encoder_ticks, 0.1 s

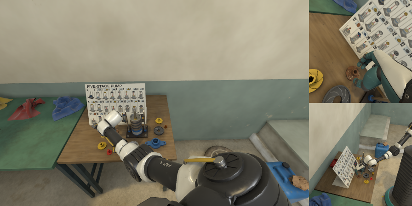R joints 40 -3 43 -17 -48 23, 653 -220 52, 0 0 -100, 97 -25 0, 35, tips 15 21 124, 23 72 125, 6 72 125, -10 40 65, -22 40 58. Torso joints 444. Base. Head -42 41. Camera 57 -59 756, 56 -50 -65, -67 -75 0
2498,2008,2541,1858,1506,2313,35,15,21,124,23,72,125,6,72,125,-10,40,65,-22,40,58,444,0,0,2048,1574,2510

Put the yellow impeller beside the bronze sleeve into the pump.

2431,2007,2716,1896,1404,2238,35,15,21,124,23,72,125,6,72,125,-10,40,66,-21,40,58,444,0,0,2048,1574,2510
